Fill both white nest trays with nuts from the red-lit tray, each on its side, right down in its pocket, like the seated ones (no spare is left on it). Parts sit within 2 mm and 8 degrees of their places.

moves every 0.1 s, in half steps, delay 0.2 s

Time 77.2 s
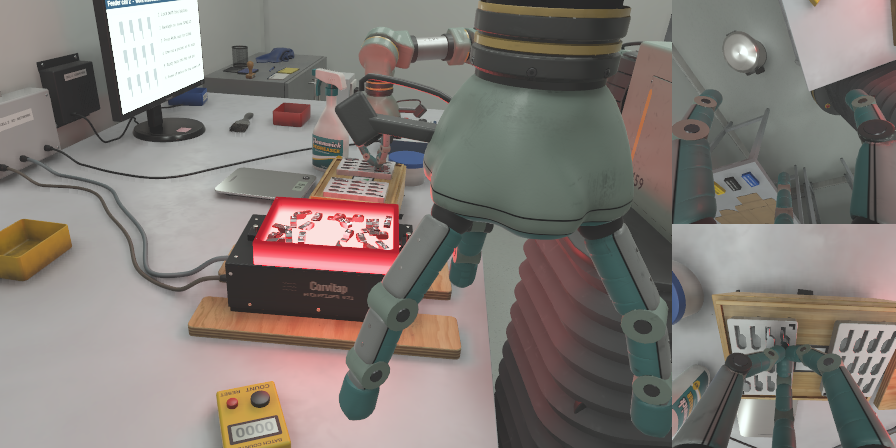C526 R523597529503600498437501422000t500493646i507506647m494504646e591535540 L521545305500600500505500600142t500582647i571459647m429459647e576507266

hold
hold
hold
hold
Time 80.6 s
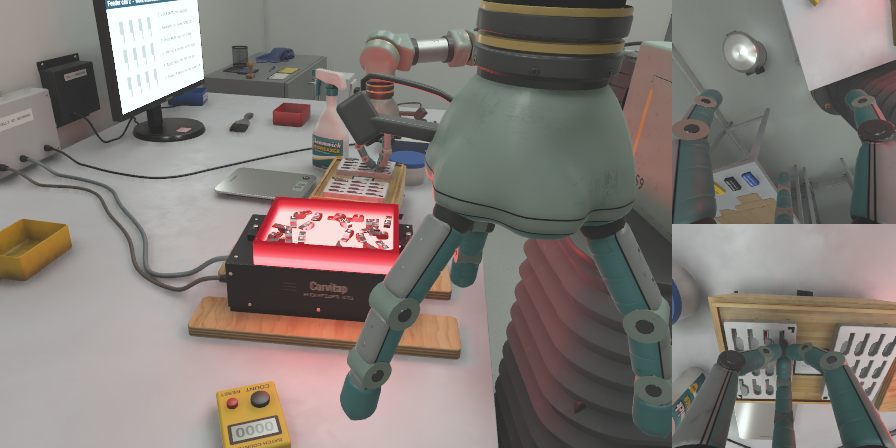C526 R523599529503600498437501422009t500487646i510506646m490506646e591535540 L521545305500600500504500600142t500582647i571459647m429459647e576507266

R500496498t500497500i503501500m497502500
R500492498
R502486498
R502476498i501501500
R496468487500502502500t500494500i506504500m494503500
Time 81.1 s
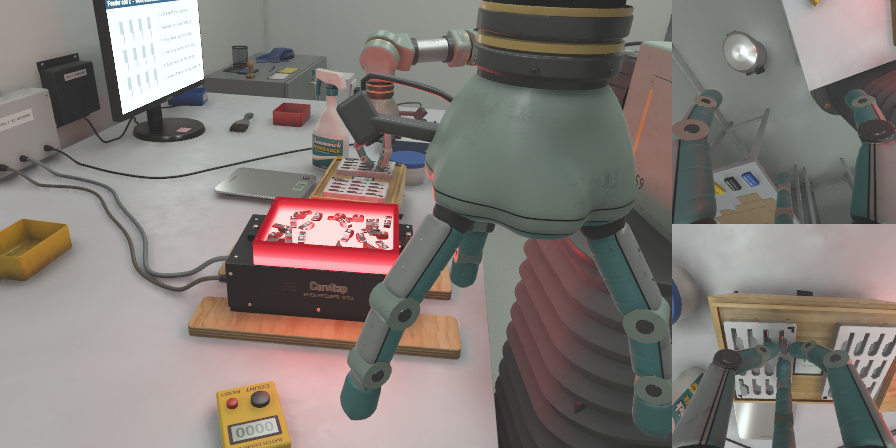C526 R523598529503600498437501422016t500484646i514508647m486508647e591535540 L521545305500600500504500600142t500582647i571459647m429459647e576507266

R485462462502504502500
R477464442502504502500
R472472433502504502500i502501500
R475484440502504502500
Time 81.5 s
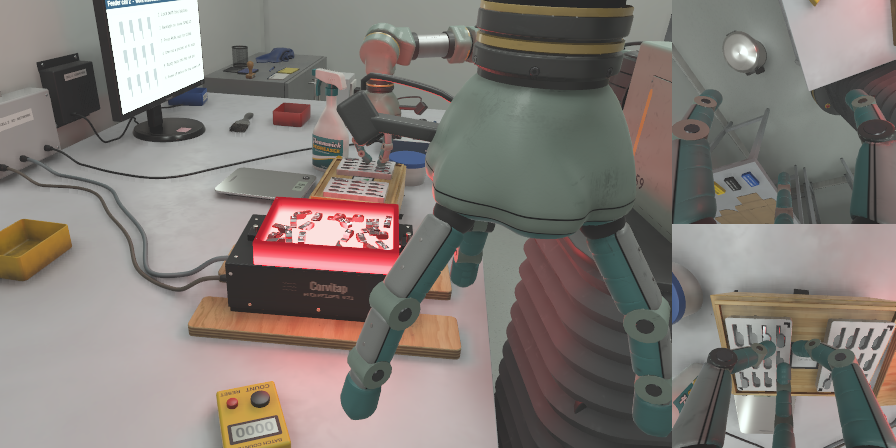C526 R522594527502600498437500423025t500479646i518510647m482510647e591534539 L521545305500600500504500600142t500582647i571459647m429459647e576507266

R481494451502504502500
R487500465
R494502478
R498502489
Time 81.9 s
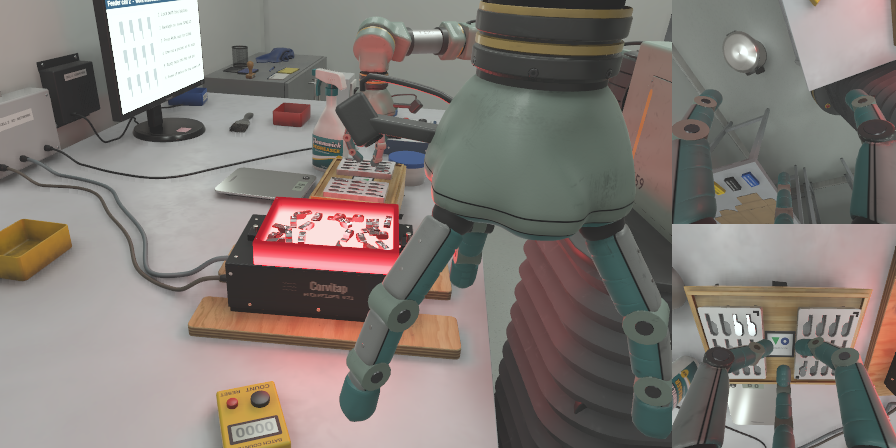C526 R518591517501600500435500424030t500477646i520512647m480511647e585533537 L521545305500600500504500600142t500582647i571459647m429459647e576507266

R501500494500500502500
hold
hold
R502498500
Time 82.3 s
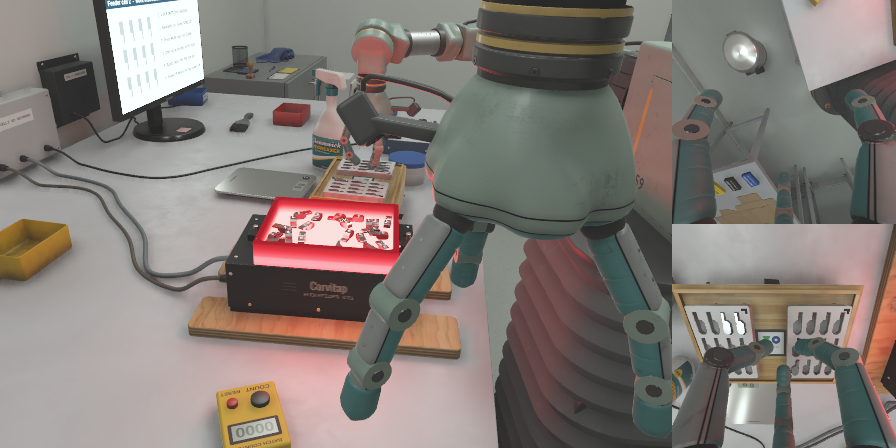C526 R516592515500600500434500425030t500477646i520512647m480511647e583533537 L521545305500600500505500600142t500582647i571459647m429459647e576507266

hold
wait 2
R497486483500494502500t500504500i496498500m504498500
R489474463501486504500m505498500
R479464431500474508500t500504500i496497500m505498500
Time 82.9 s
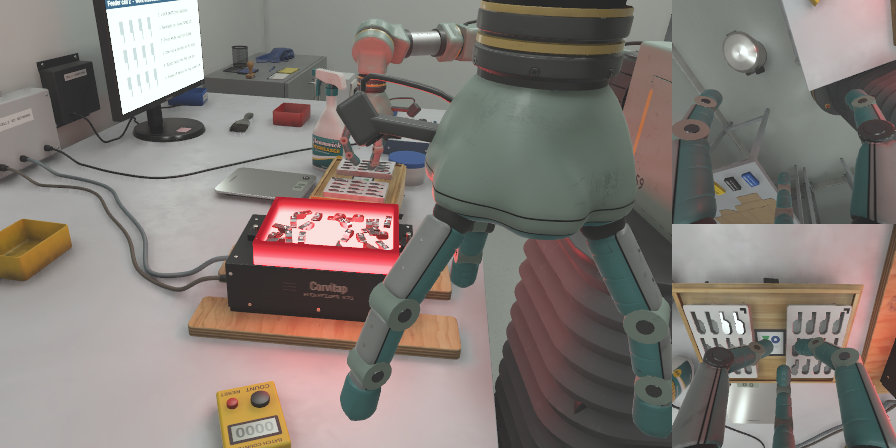C526 R516592515500600500434500425030t500477646i520512647m480511647e584533537 L521545305500600500504500600142t500582647i571459647m429459647e576507266

R468464404502462511500i497498499m503498499e446478473
R460468380504452513500t500506498i492496496m507496496e434476465
R455472367503446515500t500501500i497499499m503498499
R454478359505442515500t500504498i494497497m506496497
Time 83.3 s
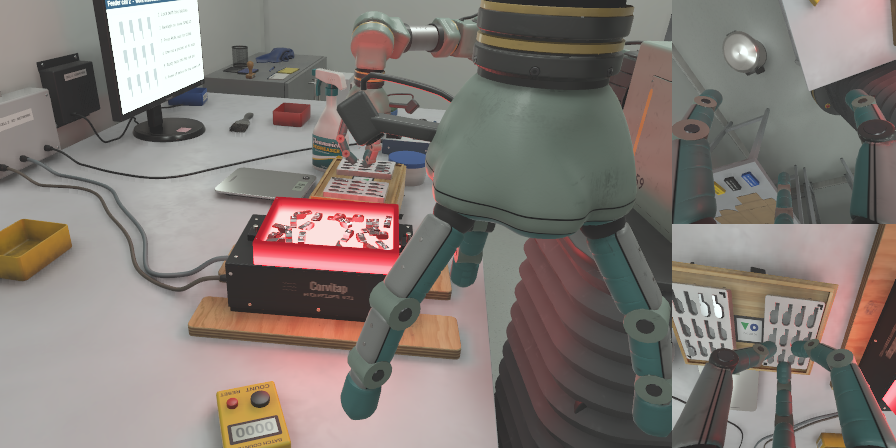C526 R512587504496600500447498415019t500482646i515509646m485509646e580531535 L521545305500600500504500600142t500582647i571459647m429459647e576507266

R453480356505442515500t500498501i504502502m497502502
R453484354507442516500i503501502
R453486354509442516500
R453488354509442516500
